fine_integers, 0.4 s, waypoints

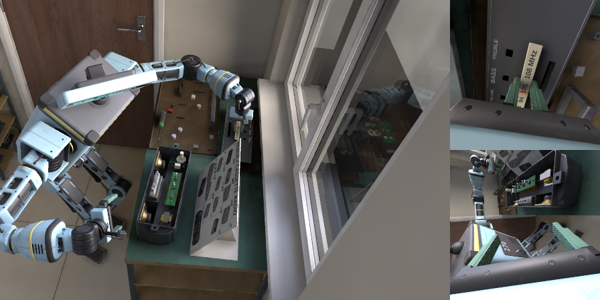R 394 -327 232, -5 85 -52, 37 -47 -80, 108. L 605 433 62, 0 0 -100, -96 -28 0, 21. Base. Camera 877 -946 1461, -15 65 -75, 92 36 13
39392,-32705,23235,-20800,-4275,-1728,10821,60513,43338,6168,-25106,18867,96,2144,0,0,0

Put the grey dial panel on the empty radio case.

39369,-32719,23234,-20804,-4276,-1731,10821,58092,42353,14673,-25135,18900,93,1256,-3,3,0
